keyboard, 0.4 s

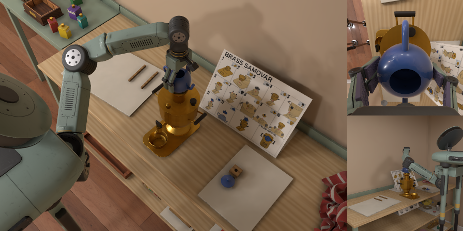R 11 997 880, 0 100 0, 70 0 72, 95. Base. Camera 1311, -1 81 58, 100 1 0

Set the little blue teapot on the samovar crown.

> f5 w1 x10
